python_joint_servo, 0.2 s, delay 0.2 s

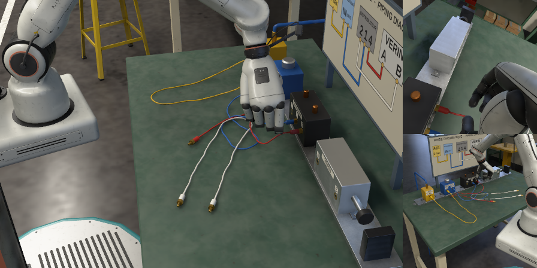R joints 25 31 93 -50 60 98, 610 -347 934, 24 10 -97, -41 -89 -20, 8, tips 24 45 155, 25 88 156, 9 62 105, -14 57 93, -31 55 84. Torso joints 538. Base. Camera -57 -1378 1778, 32 75 -58, 91 -42 -4
arm.servo_j([0.438, 0.548, 1.627, -0.871, 1.049, 1.717])
arm.gripper.move(0.008)
arm.move_thumb(0.024, 0.045, 0.155)
arm.move_index(0.025, 0.088, 0.156)
arm.move_middle(0.009, 0.062, 0.105)
arm.move_ring(-0.014, 0.057, 0.093)
arm.move_little(-0.031, 0.055, 0.084)
torso.move(0.538)
base.move(0.000, 0.000, 0.000)

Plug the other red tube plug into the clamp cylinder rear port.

arm.servo_j([0.439, 0.549, 1.625, -0.870, 1.052, 1.712])
arm.move_middle(0.008, 0.062, 0.105)
arm.move_ring(-0.014, 0.057, 0.094)
arm.move_little(-0.030, 0.055, 0.084)
base.move(-0.005, -0.018, 0.000)
